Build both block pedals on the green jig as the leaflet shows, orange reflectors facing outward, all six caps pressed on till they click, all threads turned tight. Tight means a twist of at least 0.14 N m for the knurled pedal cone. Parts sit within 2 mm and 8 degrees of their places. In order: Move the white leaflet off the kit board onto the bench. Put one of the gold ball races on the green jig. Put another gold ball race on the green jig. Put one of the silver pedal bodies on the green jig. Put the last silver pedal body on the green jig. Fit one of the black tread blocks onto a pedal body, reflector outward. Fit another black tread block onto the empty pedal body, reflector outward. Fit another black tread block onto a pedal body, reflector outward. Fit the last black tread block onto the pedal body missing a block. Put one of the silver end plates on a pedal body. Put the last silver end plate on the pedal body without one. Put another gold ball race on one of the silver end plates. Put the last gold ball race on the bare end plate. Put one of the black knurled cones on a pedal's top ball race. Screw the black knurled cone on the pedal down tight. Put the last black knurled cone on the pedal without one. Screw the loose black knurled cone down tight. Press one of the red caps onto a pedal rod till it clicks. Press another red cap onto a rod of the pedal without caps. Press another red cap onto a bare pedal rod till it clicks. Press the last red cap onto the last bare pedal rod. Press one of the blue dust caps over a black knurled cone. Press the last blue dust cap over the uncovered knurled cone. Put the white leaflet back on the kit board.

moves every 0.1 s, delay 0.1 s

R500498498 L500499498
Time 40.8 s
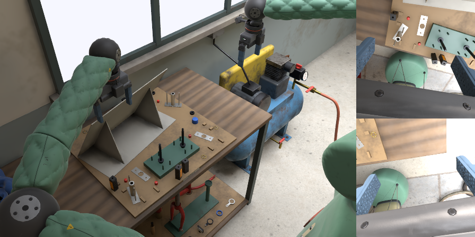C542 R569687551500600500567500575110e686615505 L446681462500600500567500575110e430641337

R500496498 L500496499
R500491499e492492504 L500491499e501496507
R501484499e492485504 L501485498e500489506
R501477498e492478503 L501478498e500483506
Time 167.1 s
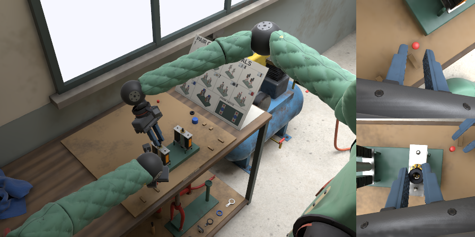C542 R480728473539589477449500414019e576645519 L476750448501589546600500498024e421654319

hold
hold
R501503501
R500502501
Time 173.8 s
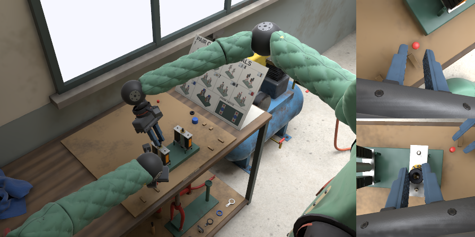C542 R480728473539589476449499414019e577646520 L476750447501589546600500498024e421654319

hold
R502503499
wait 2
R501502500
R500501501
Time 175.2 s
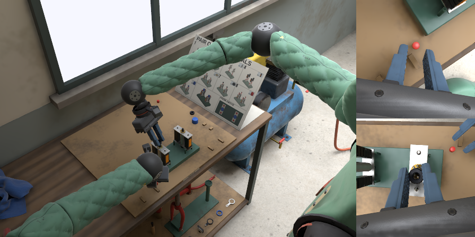C542 R480728473539589476449499414019e577646520 L476751447501589546600500498024e421654319

R499501501
hold
R500502499
R502503499
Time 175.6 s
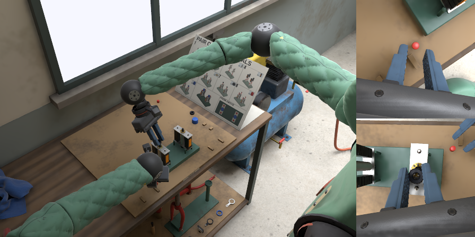C542 R480728473540589476449500414019e576646519 L476751448501589546600500498024e421654319

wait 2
R502498499
R501494500e495498498 Le500502503
R501491500
R501490500
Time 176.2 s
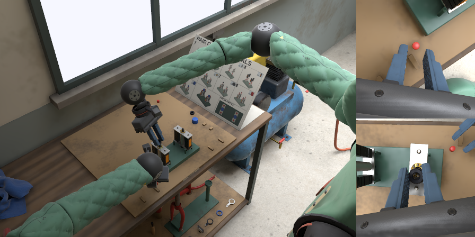C542 R480727473539589476449500414019e577644519 L476751448501589546600500498024e421654319

hold
hold
hold
R502498499
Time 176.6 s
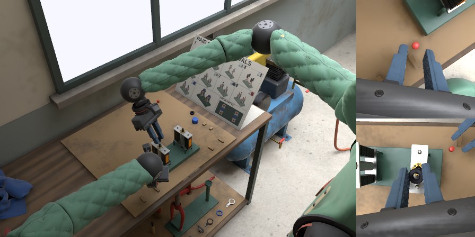C542 R480725473539589476449500414019e577644520 L476750448501589546600500498024e421654319

R502499498
R502500498
R502503498
R502504499
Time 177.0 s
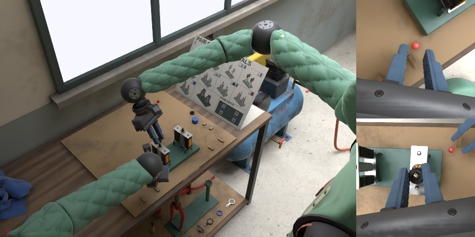C542 R480726473539589476449500414019e577644520 L476751448501589546600500498024e421654319

R501505500
R501505500
R501505500
R501503500
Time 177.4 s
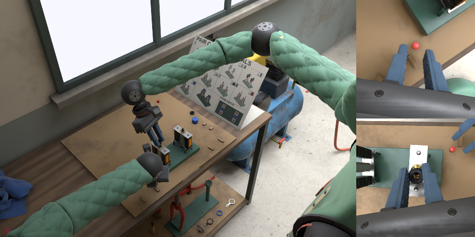C542 R480728473539589476449500414019e577646519 L476750448501589546600500498024e421654319

hold
hold
hold
R500502501501500501500
R500502500
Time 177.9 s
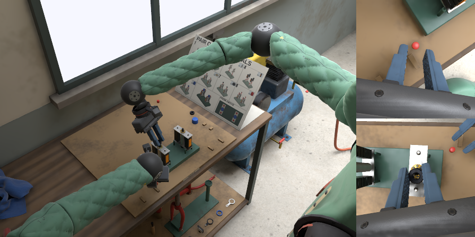C542 R480728473540589476449500414019e576646519 L476751448501589546600500498024e421654319

R501502499
R502502498
R503502498
R504502499
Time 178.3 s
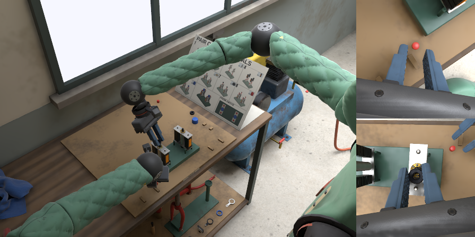C542 R480728473539589477449500414019e576646519 L476751448501589546600500498024e421654319

hold
R503502500
R502502501
R501502501
R501502500
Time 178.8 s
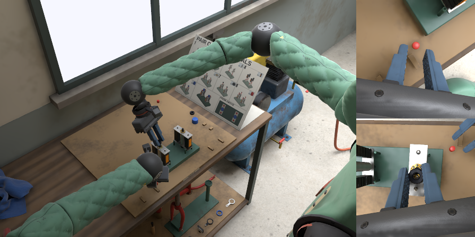C542 R480728473539589476449500414019e577646520 L476751447501589546600500498024e421654319

hold
R502503500
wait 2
R501502501
R500502501e491503496
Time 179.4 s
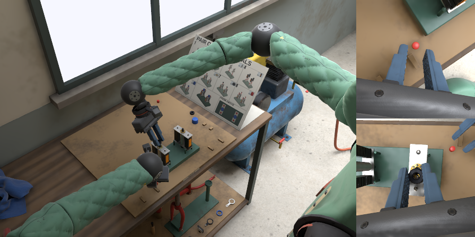C542 R480728473539589476449500414019e577646519 L476751447501589546600500498024e421654319

R500502500
R500502498
R502501497
R504501497
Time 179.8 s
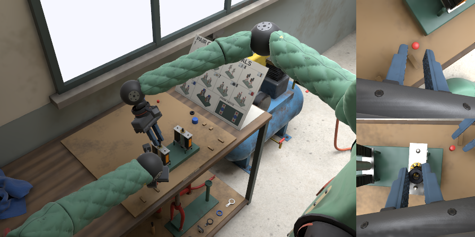C542 R479728473539589477449500414019e576645519 L476751448501589546600500498024e421654319

R505501499
R504502501
R503502502
R501501503
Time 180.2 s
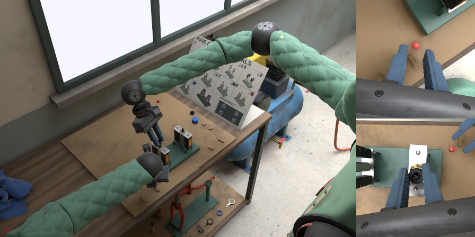C542 R480728473539589476449500414019e577645519 L476751447501589546600500498024e421654319

R500502502
R499502500
R500502499
R502503498
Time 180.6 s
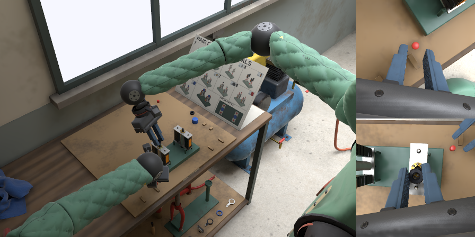C542 R479728473539589476449500414019e576645519 L476751448501589546600500498024e421654319

hold
hold
R502498499
R502494500
R501491500
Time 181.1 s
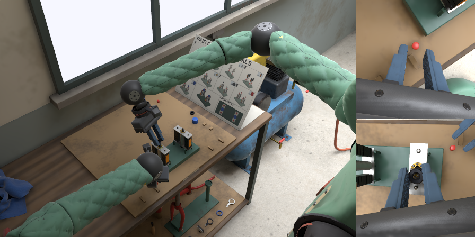C542 R479728473539589477449500414019e576645519 L476751448501589546600500498024e421654319

R501491500
hold
hold
hold
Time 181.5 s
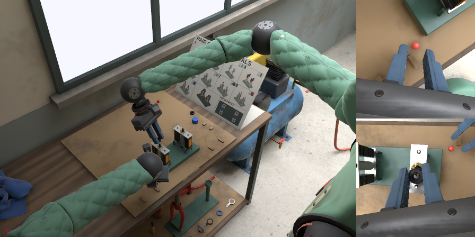C542 R479725473539589477449500414019e577644520 L476750448501589546600500498024e421654319

R502499499
hold
R503500499
R503502499500500499500e493504497 Le501502505
R502505499e492504496
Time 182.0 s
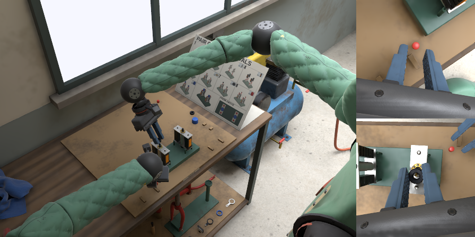C542 R480726473539589477449500414019e577644520 L476751448501589546600500498024e421654319

R501505500500500500500
R501505500
R501503500
hold
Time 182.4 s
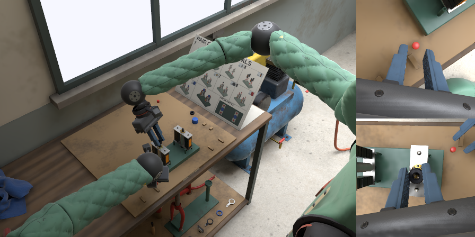C542 R480728473540589477449500414019e576645519 L476750448501589546600500498024e421654319

R501503500
hold
hold
hold
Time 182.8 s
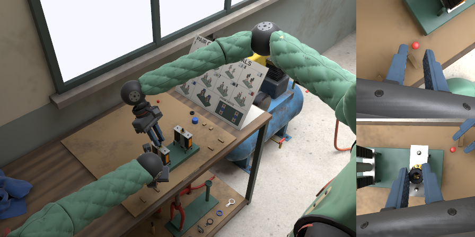C542 R480728473540589476449500414019e576645519 L476751447501589546600500498024e421654319

R500502501
hold
R501502499
R502502498
R503502498
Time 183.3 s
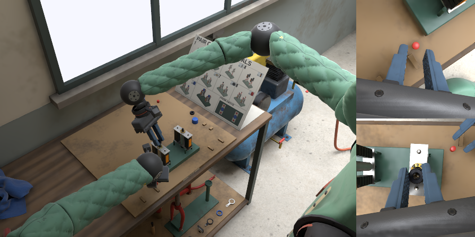C542 R480728473540589476449500414019e576645519 L476751448501589546600500498024e421654319

R504502499
hold
R503502500
R502502501
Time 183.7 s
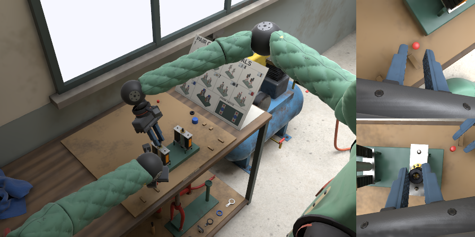C542 R480728473539589477449500414019e577645519 L476751447501589546600500498024e421654319

R501502500
hold
R501503500
R502504499
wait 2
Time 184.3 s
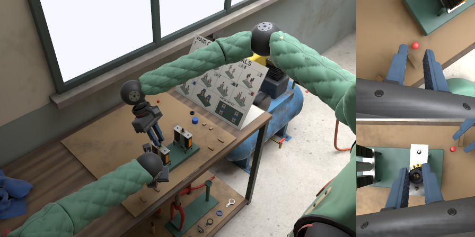C542 R480728473540589476449500414019e576645519 L476751448501589546600500498024e421654319

R501503501
R500502501
R500502500
R501502498
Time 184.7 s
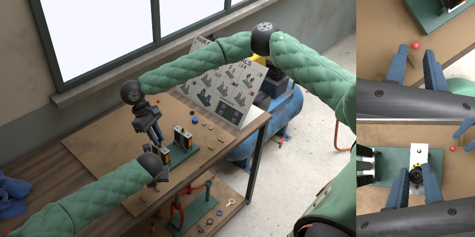C542 R480728473540589476449500414019e576646519 L476751447501589546600500498024e421654319

R502502497
R503502497
R504502498
R505502500
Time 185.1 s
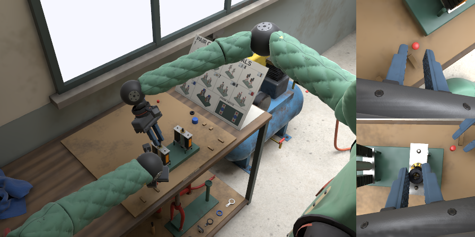C542 R480728473539589477449500414019e576645519 L476751448501589546600500498024e421654319

R503502501
R502502502
R500502501
R499502501
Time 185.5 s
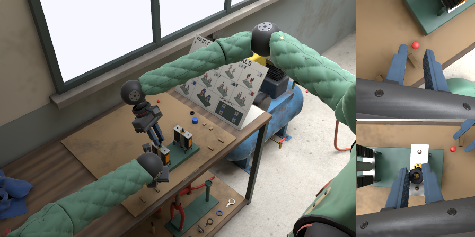C542 R480728473540589476449500414019e577646519 L476750447501589546600500498024e421654319

R500503499
R502503499
R503504498
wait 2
R502500499e496503498
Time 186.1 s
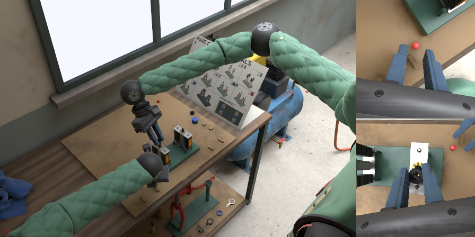C542 R479728473539589477449500414019e576646519 L476751448501589546600500498024e421654319

R502497500e496502498
R503499498e496504498
R504502496e496506498
R505504496500500501500e495507498
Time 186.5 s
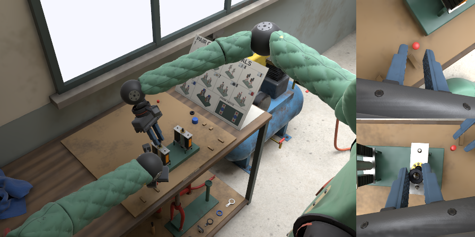C542 R480728473539589477449500414019e576645519 L476751448501589546600500498024e421654319

R505506496e495508498
R504507497
hold
hold
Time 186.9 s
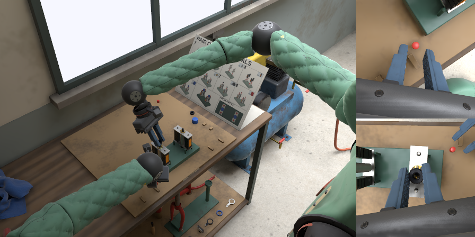C542 R480728472539589477449500414019e577645520 L476750447501589546600500498024e421654319

R503501498
R503496499500500499500
R503495499
R502496498
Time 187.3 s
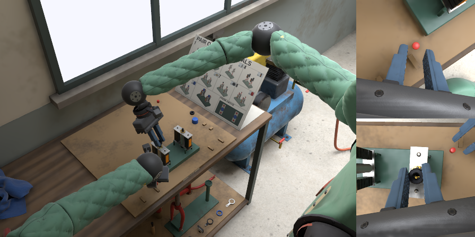C542 R481728472539589477449500414019e577645520 L476751448501589546600500498024e421654319

hold
R501500499
R501502500
R501504500
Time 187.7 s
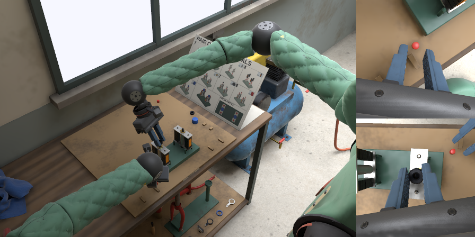C542 R481727472540589477449500414019e577645520 L476750447501589546600500498024e421654319

R501505500
R501504500
hold
R501500501
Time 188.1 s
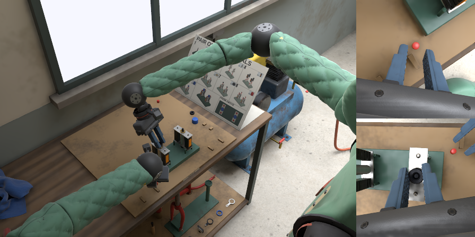C542 R481730472540589477449500414019e577646519 L476751448501589546600500498024e421654319

hold
hold
R501500501500500501510
R501500501500500501509
hold
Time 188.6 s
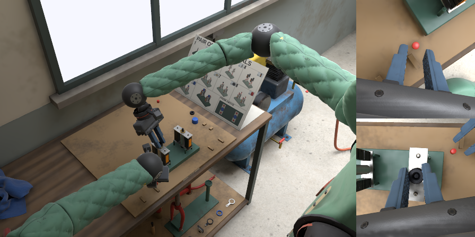C542 R481730472539589476449500414028e577647520 L476751448501589546600500498024e421654319

R501498499500500500500
R501498499502500503500
R501498500505500509500e504497502
R501498501507500513500
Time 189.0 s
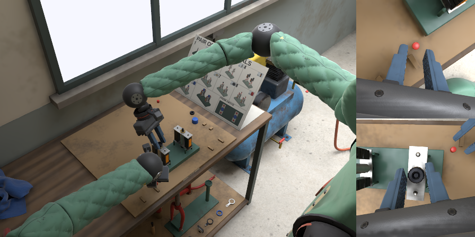C542 R481730472536591478449500414028e577647520 L476751448501589546600500498024e421654319

R500499500508500514500
R500500500508500513500e510496504
R499499501509500514500
R499498501509500514500
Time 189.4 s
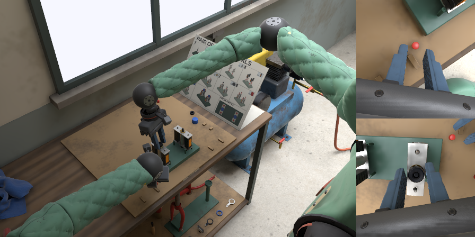C542 R480730472517598489449500414028e584643523 L476750448501589546600500498024e421654319

R500499501508500514500
R500498500506492511500e506497502
R501498500503477506500
R500498499500466502500
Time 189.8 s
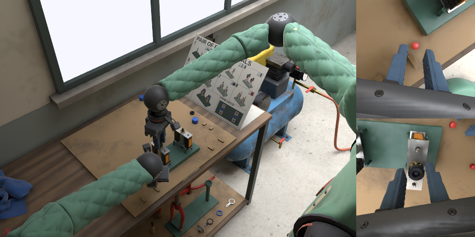C542 R480730473499600500463500407028e590639525 L476750448501589546600500498024e421654319

R501500500499463500500e496507499
R501499500500463500500
R501498499500463500500
R501498499500471500500e494504498
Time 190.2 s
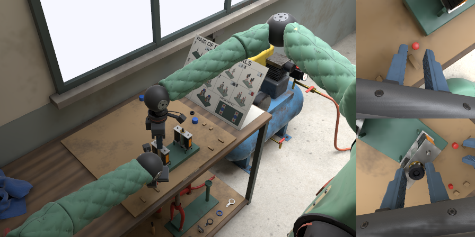C542 R480730473500600499511499401028e590640525 L476751448501589546600500498024e421654319

R501498500500486500500
hold
hold
R501499499500501500472
hold
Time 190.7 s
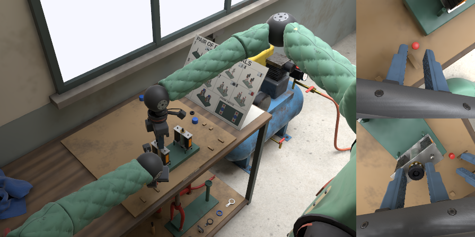C542 R480730473500600499530499405028e590640525 L476751448501589546600500498024e421654319

hold
R501498500
hold
hold
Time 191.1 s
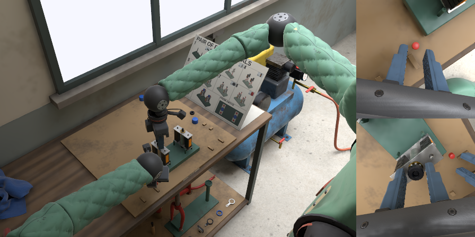C542 R480730473500600499530499404022e590640525 L476751448501589546600500498024e421654319

hold
hold
R501499500500512500500
R501499500500534500500e496504499
R501499500500550500500
